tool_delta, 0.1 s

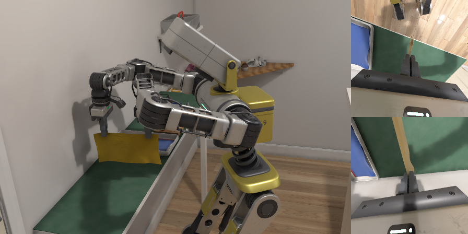R -301 665 1391, -3 100 1, -17 0 -99, 2. L -130 664 1360, 0 100 0, -17 0 -99, 2. Base. Camera 856, -2 40 92, 100 4 0

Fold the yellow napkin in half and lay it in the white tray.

R500500500500500500502 L500500500500500500502 B500500430
